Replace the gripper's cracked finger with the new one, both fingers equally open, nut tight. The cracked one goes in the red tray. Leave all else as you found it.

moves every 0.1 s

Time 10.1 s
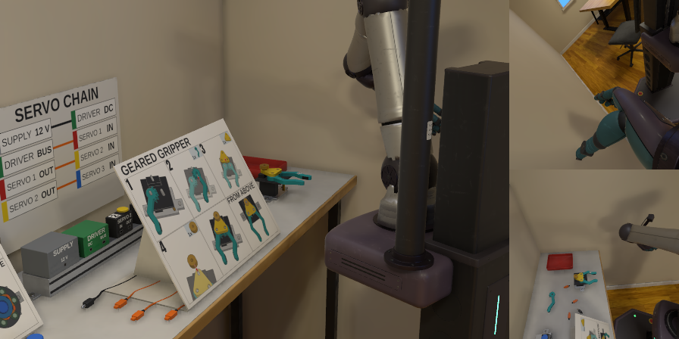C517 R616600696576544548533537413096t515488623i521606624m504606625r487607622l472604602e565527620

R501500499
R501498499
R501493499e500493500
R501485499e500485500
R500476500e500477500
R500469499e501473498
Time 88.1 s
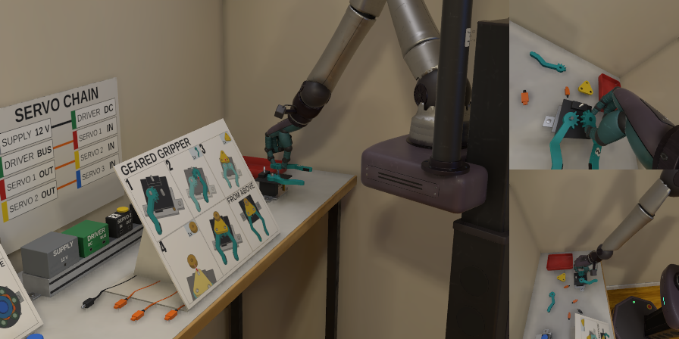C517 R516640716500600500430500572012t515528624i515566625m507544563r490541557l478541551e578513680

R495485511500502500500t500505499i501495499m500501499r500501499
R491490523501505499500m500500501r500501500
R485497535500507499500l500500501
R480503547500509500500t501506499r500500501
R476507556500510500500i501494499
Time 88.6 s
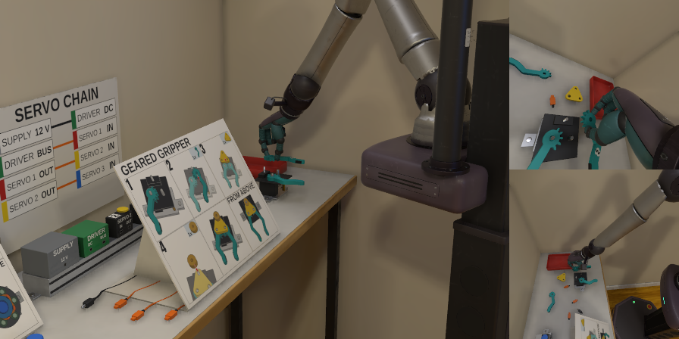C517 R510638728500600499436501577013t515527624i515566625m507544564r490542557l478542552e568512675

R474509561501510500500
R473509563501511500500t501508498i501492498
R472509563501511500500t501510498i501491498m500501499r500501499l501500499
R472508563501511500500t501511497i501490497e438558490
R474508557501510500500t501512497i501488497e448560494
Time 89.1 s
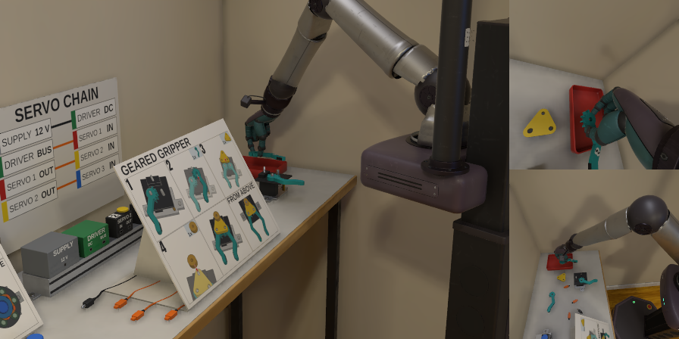C517 R500642754500600499448501586013t515528624i515566625m507545563r490543557l479542551e544528671

R478507549501508500500t502513496i502487496e462556498
R484505536501506500500m500500499r500500499
R490504524501504500500
R495502513501503500500t501513497
Rt500509498i501492498
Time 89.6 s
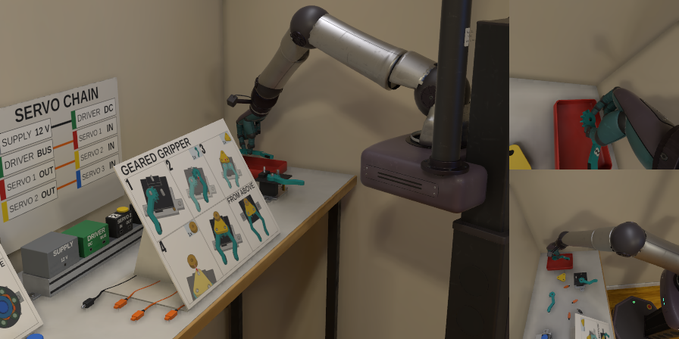C517 R494644766500600499454501589013t516527624i516565625m507545562r490543556l479542551e533545671

Rt500505499i500496499
R501499501m500500501r499500501l500500501
Rm500499502
Rr500500501
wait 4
R501501500
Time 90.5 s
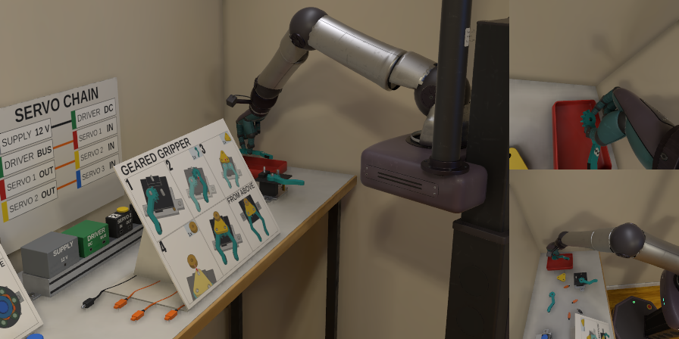C517 R493644766500600500455500589013t516527624i515566625m507544564r490543557l478542552e533546671

R501503500
R501507499
R501511499
R501514499
R500517499
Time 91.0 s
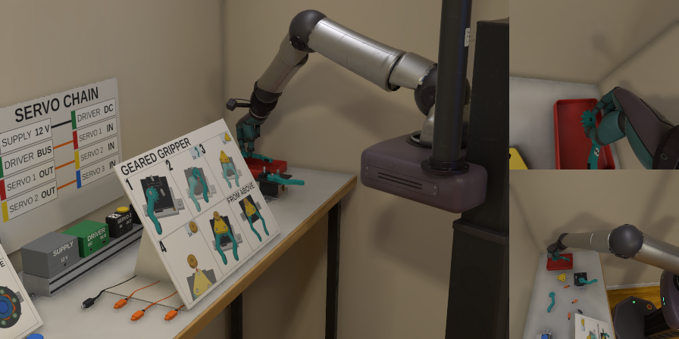C517 R493647766500600500455500589013t516527624i515566625m507544564r490543557l478542552e533548672

R500518499
R500519498
R500518499
R500516499
R501513499
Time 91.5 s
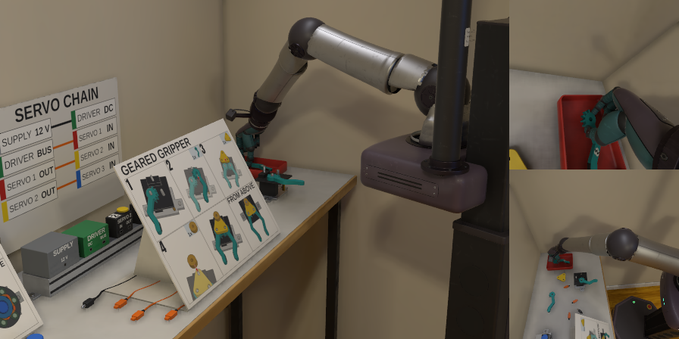C517 R493655766501600500455500589013t516527624i515566625m507544564r490543557l478542552e533552674

R501510499
R502507500
hold
hold
R501501499t500506499i501494499m500500501
hold
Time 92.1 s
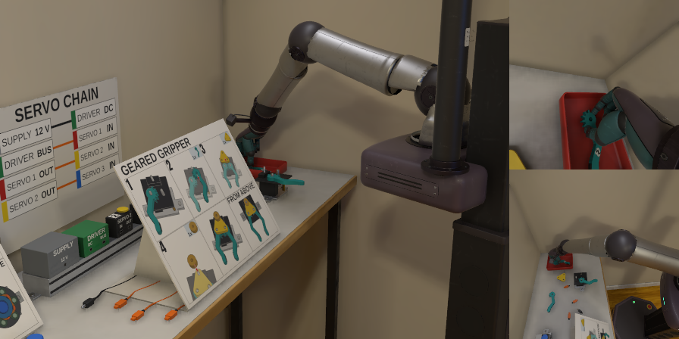C517 R493657766500600500455500589013t516527624i515566625m507544565r490543557l478542552e533554675

Rt500508498i501492498m500501500
Rt500510498i501491498m500501499r500500499
Rt500511497i502490497m500501498l500500499
Rt500505499i501495499m500500499
R502500499t500499500i500501500m500499501r500500501l500500501
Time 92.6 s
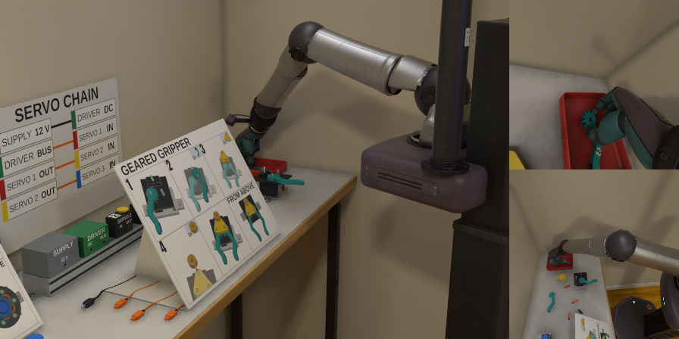C517 R493657766500600500455500589013t515527624i515566625m507545563r490542557l478542551e533554675

R501498499t501497500i500502500r500500501l500500501
R501495499t501496500i500505500
R501489500
R501483500t500497500m500500502r500500501l501499501
R501479499500499501500m500499505r500498503l501498503
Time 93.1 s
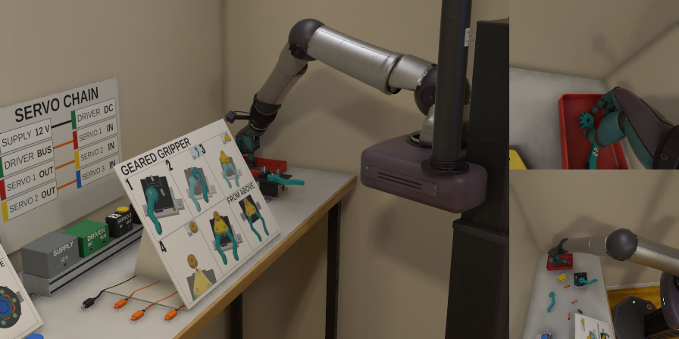C517 R493654766500600500455500589020t516522624i515571625m507544566r490542558l478541553e533553674

R500476497500497501500i500501500m499500506r500498504l500499502
R498478492500492500500m499500506r500498504l501498503
R494481485500486500500m500500504r500498503l501498503
R489487475500477500500m500500502r500500502e523474512
R484492465500467500500m500500502r500500502l500500502
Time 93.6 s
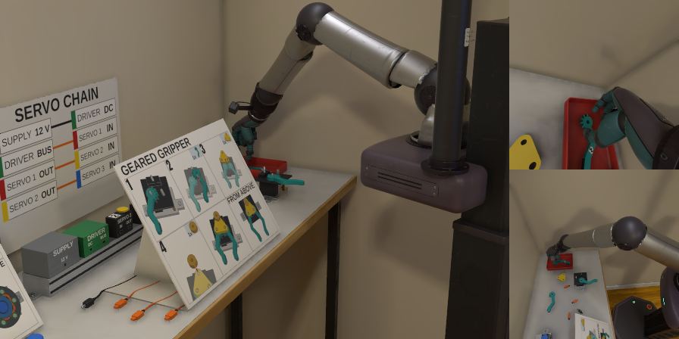C517 R491647761500600500441500580021t516522624i515572625m506543573r490540563l479538557e537543675

R479496456500459500500
R477497451500454501500r500500502
R475497449499452501500l500500501
R475498448499451501500
R474498448499451501500l500501501e510508513
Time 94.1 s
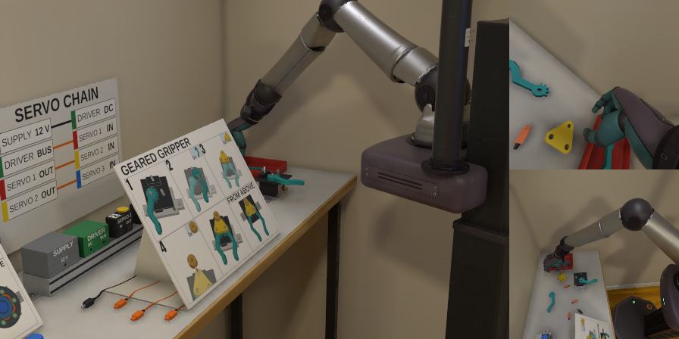C517 R481647742501600500405501531021t516522624i515572625m506543574r490540566l479538559e551537684

R475500448499450501500e502513508
R476500448499451501500
R477501449499452500500
R479500453499456500500
R482500459499462500500
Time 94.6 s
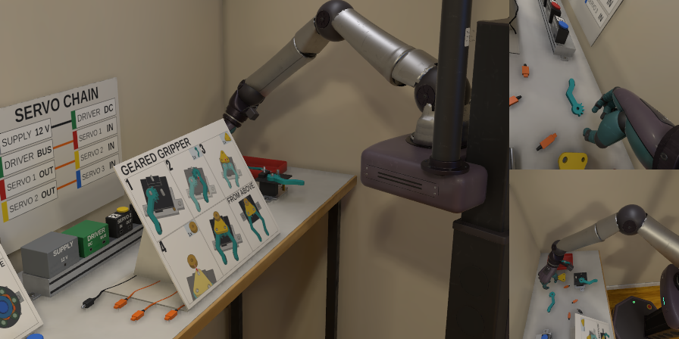C517 R471647722500600500406500467021t516522624i515572625m506543574r490540566l479539559e549543686

R486500469499471500500
R491500479499480500500
R496500488500489500500
hold
R501499498500498500500
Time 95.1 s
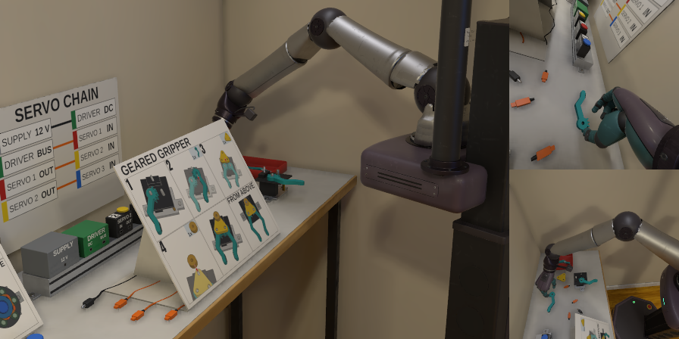C517 R468647715500600500416500446021t516522624i515572625m506543574r490540566l479539559e546547685

hold
R501499500
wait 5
R501500500
R501502499
R501506499500500501500
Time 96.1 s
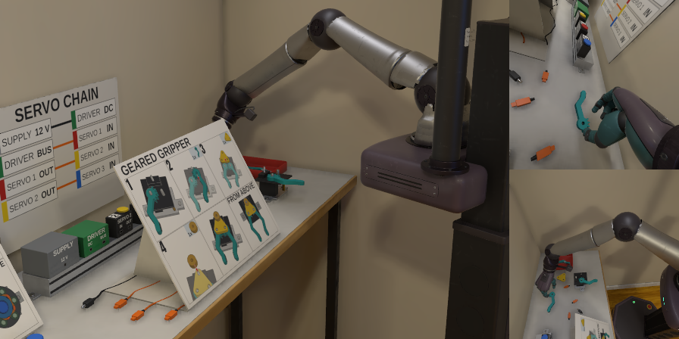C517 R468648715500600500416500446021t516522624i515572625m506543574r490540566l479539559e546548685

R501510499
R501514499
R501516499
R500516498
R500515499
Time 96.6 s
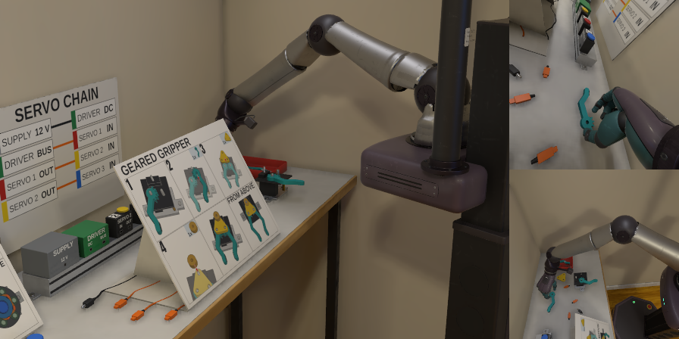C517 R467653715500600500416500446021t516522624i515572625m506543574r490540566l479539559e545551686

R501514499
R501513499
R501511500
R501509500
R501505500
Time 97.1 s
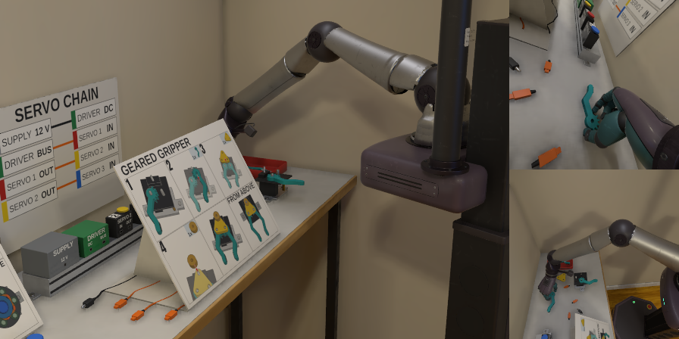C517 R467658715500600500416500446021t516522624i515572625m506543574r490540566l479539559e544556687

R501503499
Rt499501500
Rt500507499i501495499m500500499r500501499l500500499
R502502499499500500500t500512498i501490498m500500497r500500497l500500497
Rt500515497i501488498l501500497
Rt499496501i499505502m500500502r500500502l500500501
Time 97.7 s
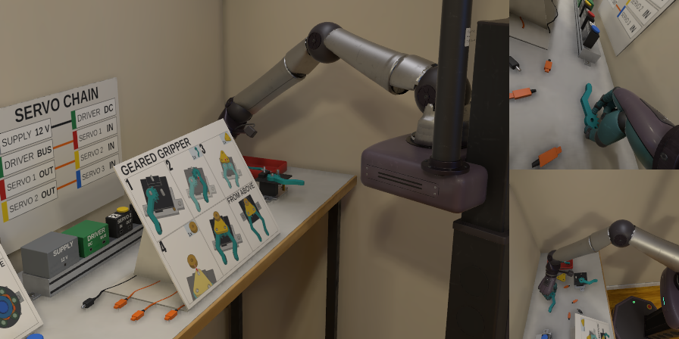C517 R467659715500600500416500446013t515526623i516566624m506543571r491540563l479539557e544556687

Rt500494501i499507502m500500502r500500502l500500502
Rt500493501i499508501m500500502
Rt500494501i499507501r500500501l500500501
Rt500504500i500497500
Ri500496500
Rt500505500i500495500
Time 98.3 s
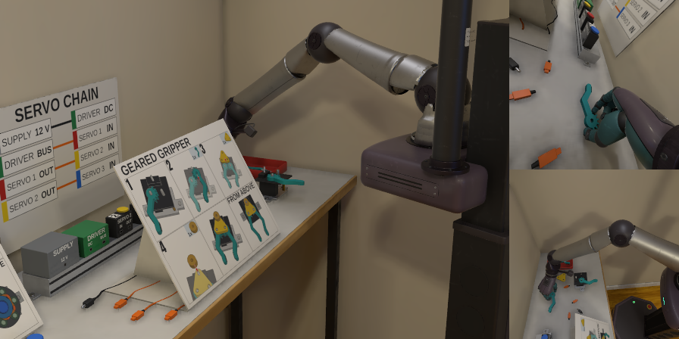C517 R467658714500600499416499446018t515524624i515570626m506543574r491540566l478539559e544556687

Rt500505500i500494500
Rt500505500i500494500
Rt500505500i500493500
Rt500501499i500496499
Rt500508498i501490497m500500499r500500499l501500499
Rt501514496i502484495m500500497r500500497l501500497
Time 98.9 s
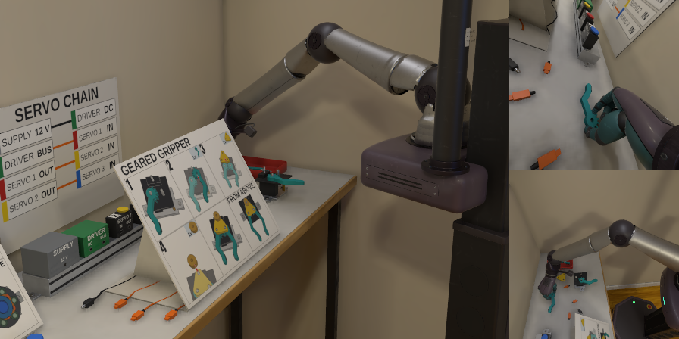C517 R467658714499600499416499446013t515527624i515567626m506543574r491540566l479539559e545556687

Rt502518495i503481494
R502502500m500500497r500500497
R502501500m500500497r500500497l500500498
R502499500t501517495m500500497l500500498
R502495500m500500497r500500497l500501498
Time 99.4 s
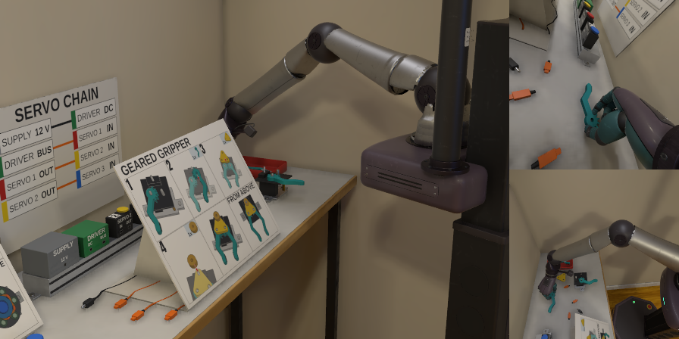C517 R467658714500600499416499446011t515528624i515566625m507543568r491540561l479539555e545556687

R502488500m500500497r500500497l501501498
R502481500500498500500
R504475500500493501500m500500497r499501498l500501498
R507472500500486500500
R511470500500477500500
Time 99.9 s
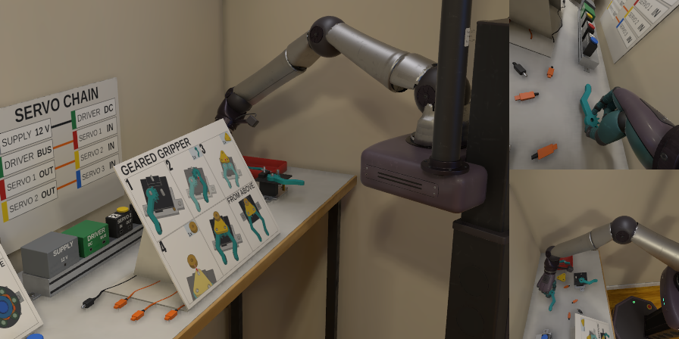C517 R468651715499600499421499439011t515528624i515566625m507543564r490540558l479541552e546552687

R515468500500467500500m500501499r500501499l500501499
R518468500500458500500
R521468501500453500500
R522470501500450500500m500501499r500501499l500500499
R524472501499450499500
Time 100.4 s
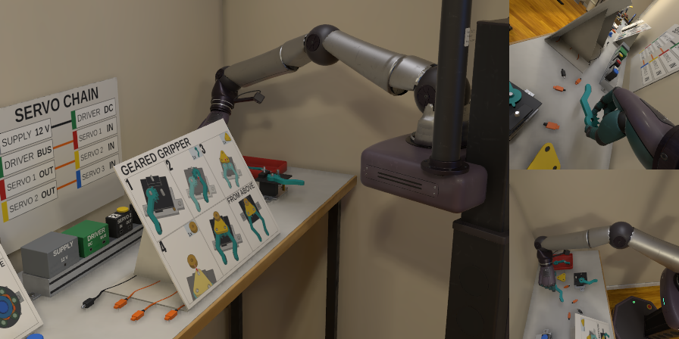C517 R475638715499600500468500405012t515528624i515566625m507545563r490542556l478542551e543557687

R525476500499450499500
R527482500500450499500
R530488500500450499500
R533493499500450499500
R533497499499455499500
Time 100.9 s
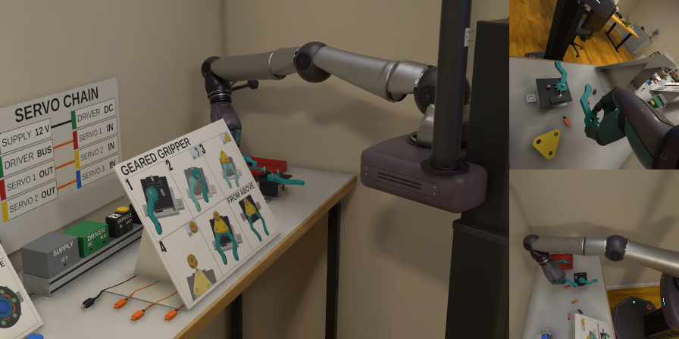C517 R486633716499600500535500406012t515528624i515566625m507545562r490542556l478542551e537567683

R532499499500463499500
R530500500500471499500e498467490
R529500500500477499500e504468495
R532502501500480499500e518471508
R542505502500483500500e538470525
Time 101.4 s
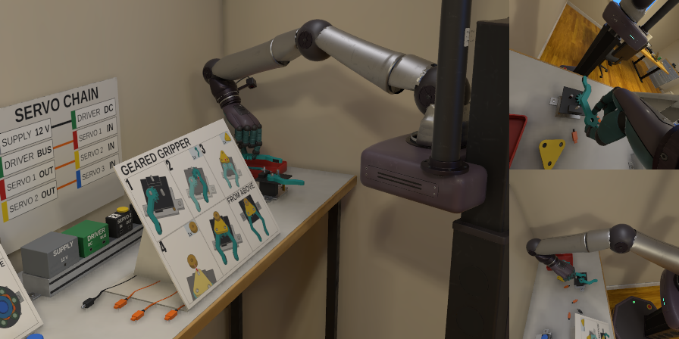C517 R497633716501600500567499426012t515528624i515566625m507545562r490542556l478542551e538554681

R549509502500486500500e548471530
R550511501500492501500e545475526
R543512500500498501500
R531511500500502500500
R520508500500503500500
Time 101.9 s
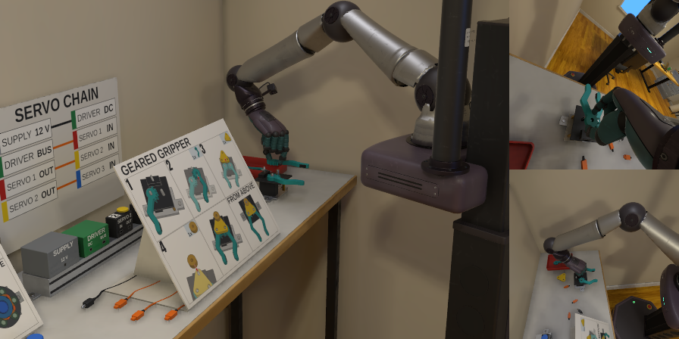C517 R514638717500600500572500431012t515528624i515566625m507545562r490542556l478542551e554544690

hold
hold
hold
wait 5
R501500499501501499500
R500502499502503498500
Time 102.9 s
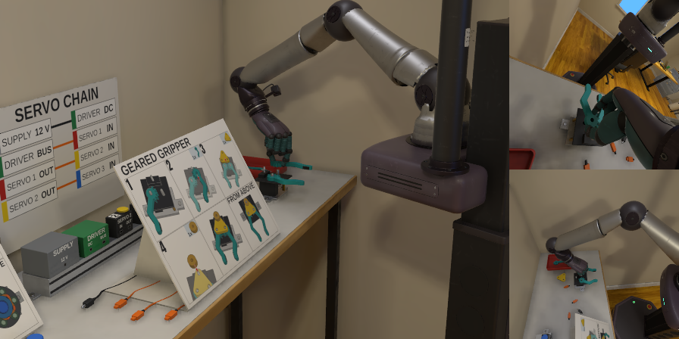C517 R515639717500600500571500430012t515528624i515566625m507545562r490542556l478542551e555543690

R500503498503505497500
R500505498503505497500
R500505498502504497500
R500506499
R500505500
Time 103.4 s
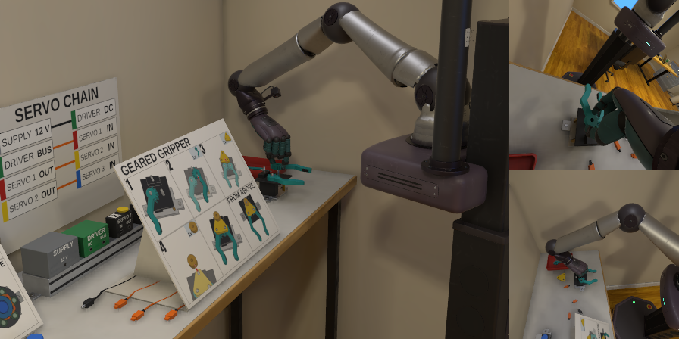C517 R515641716504600503567499426012t515528624i515566625m507545562r490542556l478542551e554545690

R501505500
R501505499
hold
R501503499
R501501500
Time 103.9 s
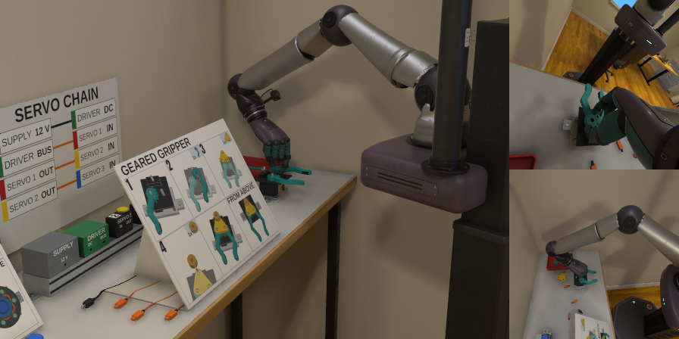C517 R515643716505600503567499426012t515528624i515566625m507545562r490542556l478542551e553546690

hold
hold
R501500500
R501501500
R501503500
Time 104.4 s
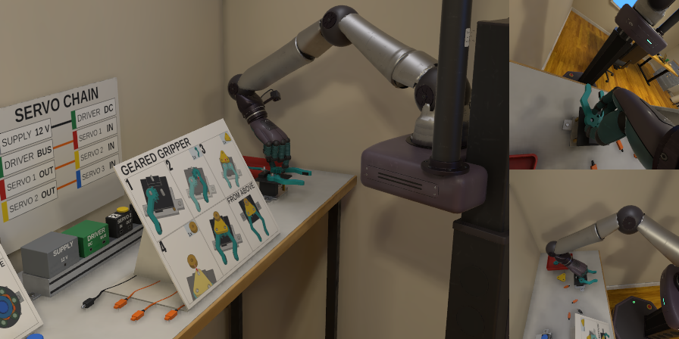C517 R515643716505600503567499426012t515528624i515566625m507545562r490542556l478542551e553547690

R501504500
R501506499
R501507499
R501506499
R501504500
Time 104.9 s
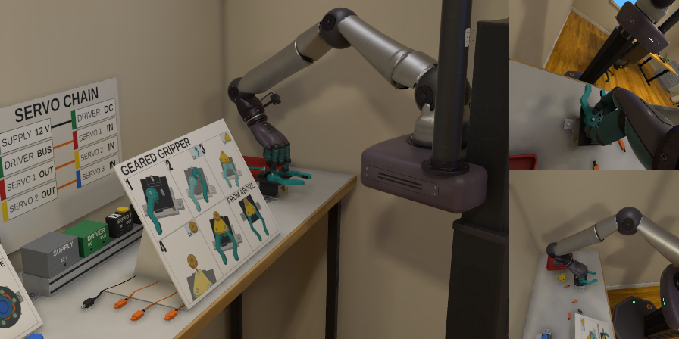C517 R515646716505600503567499426012t515528624i515566625m507545562r490542556l478542551e553548691

hold
hold
hold
Rt501508498i502491498
R501499500t500499500i500499500
R501497500t500498500i500502500
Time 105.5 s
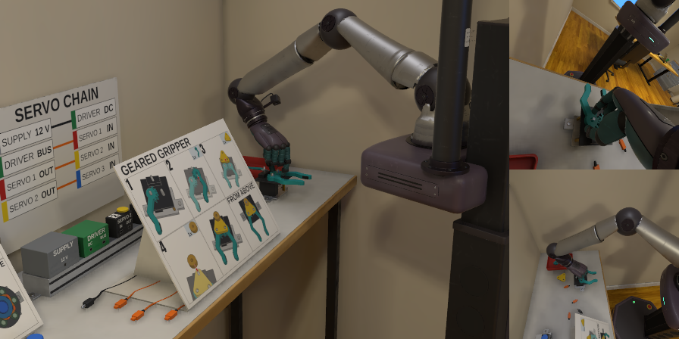C517 R515646716505600503567499426014t515527624i515567626m507545562r490542556l478542551e553548691

R501493500500501500500t500496500i500504500
R501488500t500490500i500510500m500499503r500499502l500499501
R500484500500503500500t500482500i500519499m500499506r500497503l501497503
R498481501500508500500t500485500i500515499r500499506l500499504
R496480502500515500500i500508500m500500506l500499503
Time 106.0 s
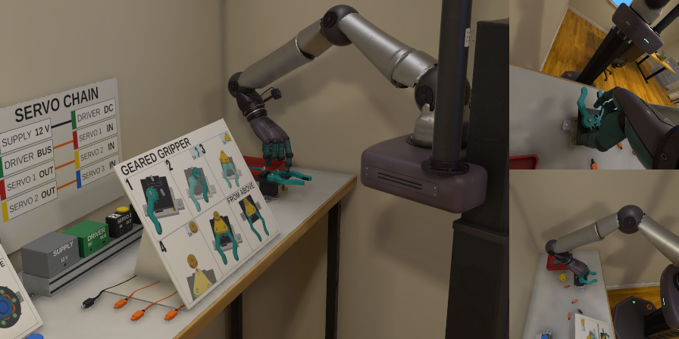C517 R515641716505600503563499423040t515510624i515586625m507544568r490540561l478540554e553546690

R492480505500526500500i500501500m500500506r500499503l501499505
R490481507500535501500r500500502l501499504
R487483509500542501500r500500502l501500504
R486485510500546501500m500500501r500500502l500500502
R485488510500547501500r500500502
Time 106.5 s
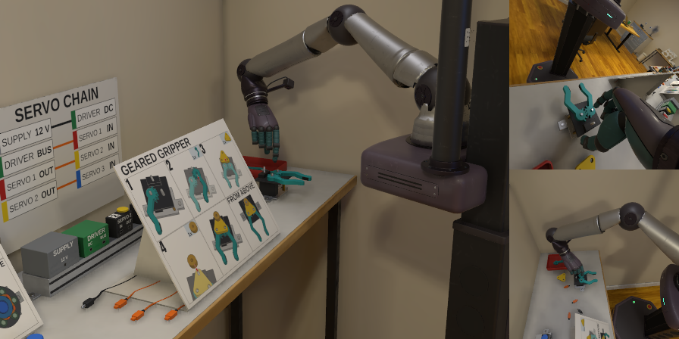C517 R510634720505600501518500402042t515508624i515585625m507544574r490540565l479539559e558546693

R485492510500548502500
R485495510500548502500
R485497510501549502500
R484498510501550501500r500500501
R484498511501551501500
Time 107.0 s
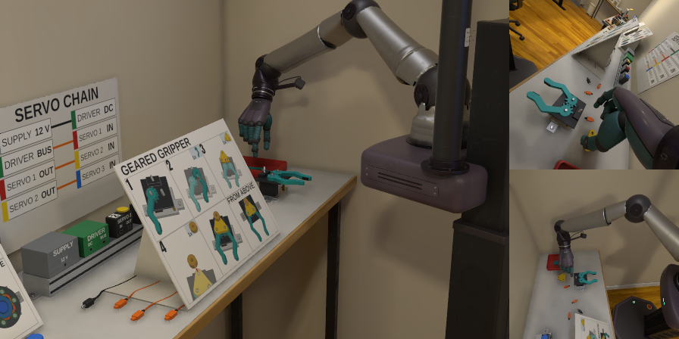C517 R503633724504600498453500412041t515508624i515585625m507544574r490540566l479539559e566542696

R484499510501551502500
R485499510501551502500
R485501510502550501500
R485504510502549501500
R485510510502548501500
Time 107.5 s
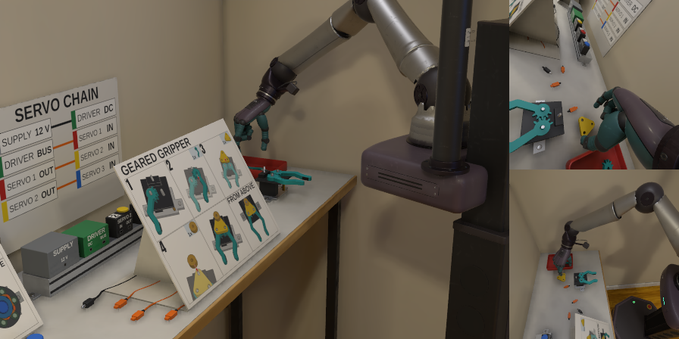C517 R496633728501600498408500462041t515508624i515585625m507544574r490540566l479539559e573533694

R485516509502548501500
R486523509502548500500
R486528509502548500500
R487528508502543500500
R489525507502537500500
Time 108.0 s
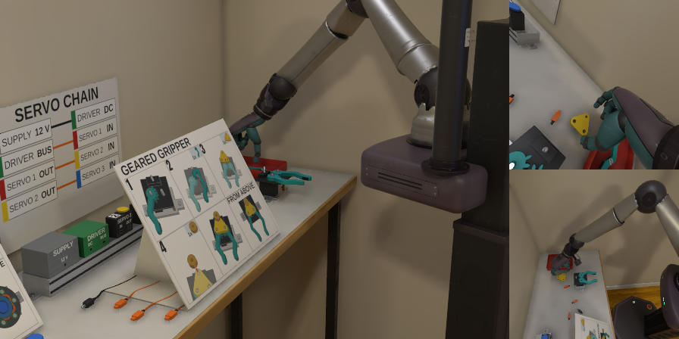C517 R490643732500600498403500525041t515508624i515585625m507544574r490540566l479539559e568529690

R493519504502527500500
R496512502502518499500
R498506501
hold
hold
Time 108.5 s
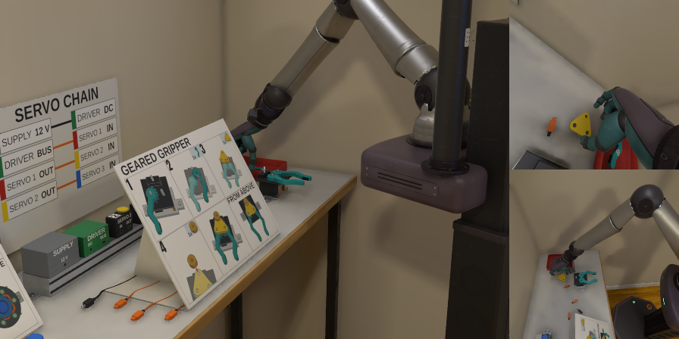C517 R488647733500600500410500544041t515508624i515585625m507544574r490540566l479539559e561530686

hold
hold
hold
R501499499
R500499498
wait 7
R501501500
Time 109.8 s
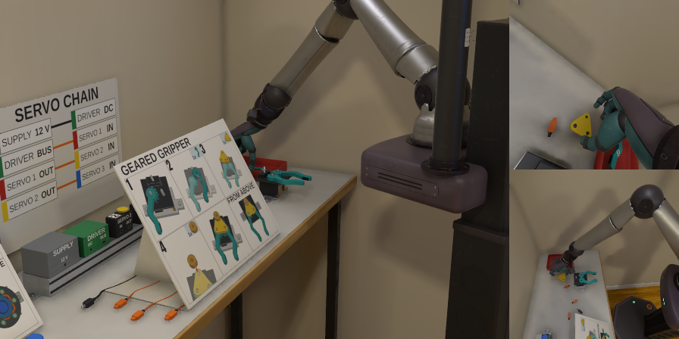C517 R488647733500600500410500544041t515508624i515585625m507544574r490540566l479539559e561530686

R501503500
R501506500
R501510499
R501513499500501501500
R501516499
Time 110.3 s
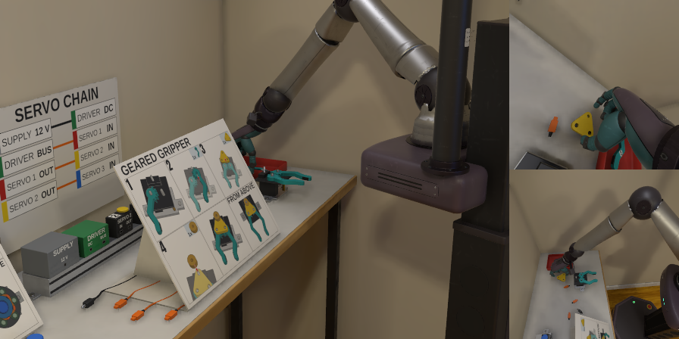C517 R488650733500600500410500544041t515508624i515585625m507544574r490540566l479539559e561532688

R501515499
R501514500
R501511500500500500500
R501509500
R501506499
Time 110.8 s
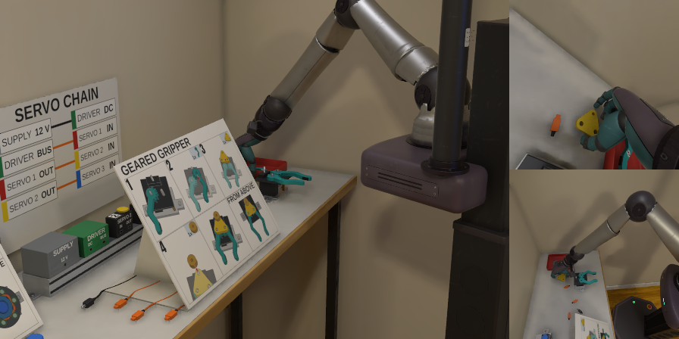C517 R488655733500600500411500545041t515508624i515585625m507544574r490540566l479539559e561536691

R501504499
hold
hold
hold
Rt500505500i500494500
hold
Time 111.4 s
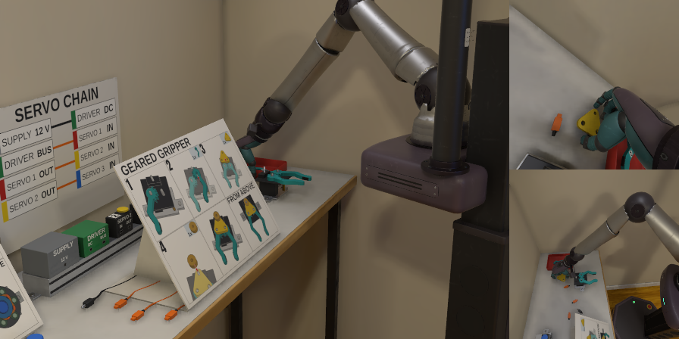C517 R488657733500600500411500545040t515509624i515584625m507544574r490540566l479539559e562537691

Rt500505500i500494500
Rt500504500i500495500
Rt500504500i500495500
Rt500501500i500498500
Rt501505500i501495500m500500499r500501498l500500499
Rt501510499i501491499m500500497r500500497l501500497
hold
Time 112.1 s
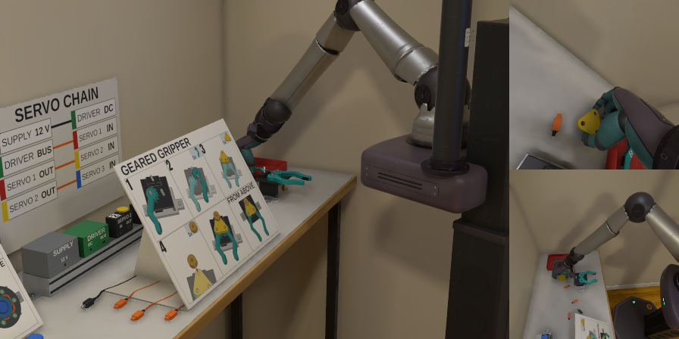C517 R488657733500600500411500545032t515514624i515578625m507544573r490540565l479539558e562537691

Rt501511499i501489499m500500497r500500497l501501497
R501497499t500511499m500500497r500500497l501500497
R501494499m500500497r500500497
R501490499m500500497r500500497l500500498
R501484500
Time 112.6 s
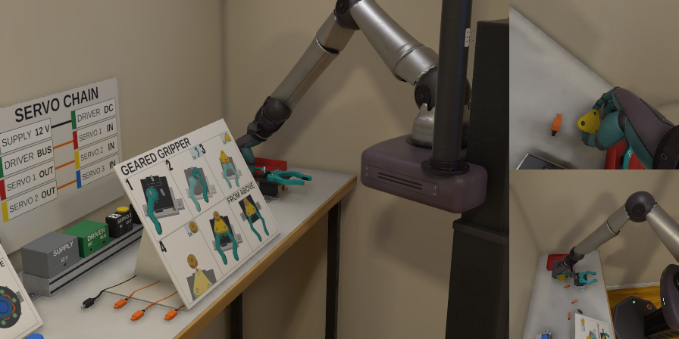C517 R488655733500600500411500545031t515514624i515577626m507544568r491540560l480539554e562536691

R501478499m500500497r499501497l500501498
R503470498
R506464495m500500497
R515463488m500501498r500501499l500501499
R524466479
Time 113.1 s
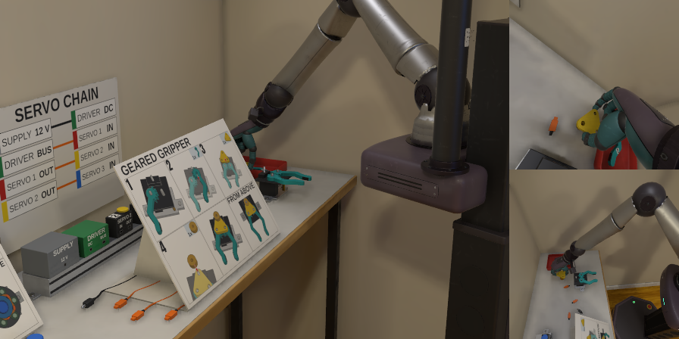C517 R489644732500600500411500545031t515514624i515577626m507544564r490541557l479540552e563527685

R535475469
R543485462500499500500t501511499m500500499r500501499l500501499
R545493460
R541497463
R530498473r499501499
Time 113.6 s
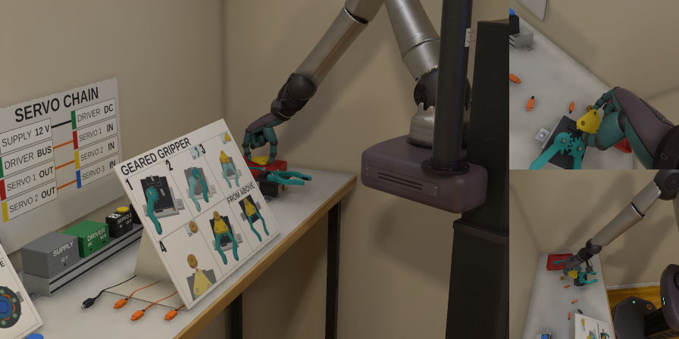C517 R505638718500600500410499544032t515514624i515577626m507545563r490542556l478542551e580517684

R520499482
R511499490
hold
hold
hold
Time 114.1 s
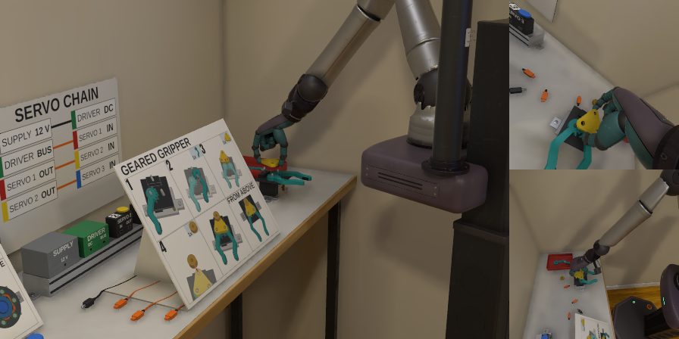C517 R510638713500600500410500544032t515514624i515577626m507545562r489543556l478542551e585516684

hold
hold
R500499500500499500500
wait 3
R501500499
R501501499500501500500
R501502499500501499500
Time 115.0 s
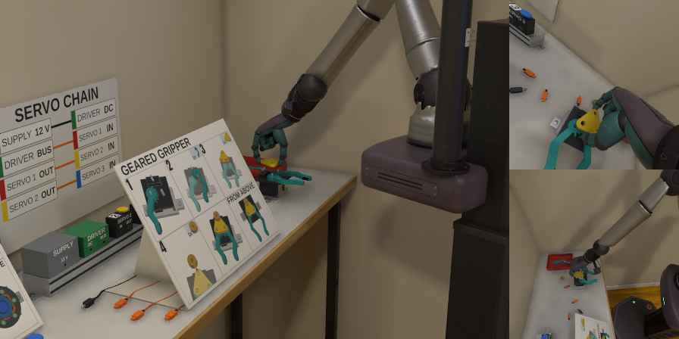C517 R509638713500600500410500543032t515514624i515577626m507545562r489543556l478542551e585516684

R501503499
R500504500500501499500
R501504500
R500505499
R501505499
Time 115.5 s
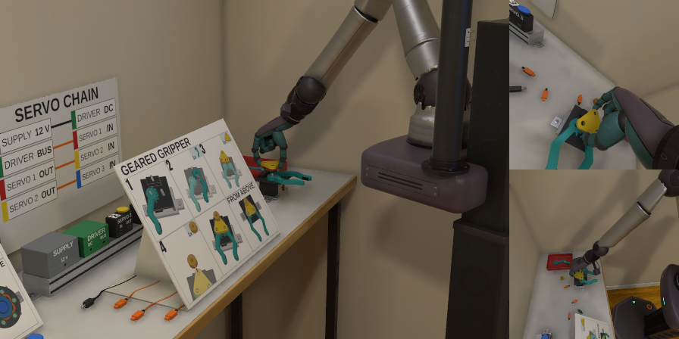C517 R510640713501600500411501545032t515514624i515577626m507545562r489543556l478542551e583516685

R501505499
R501504500
hold
R501502499
R501501499
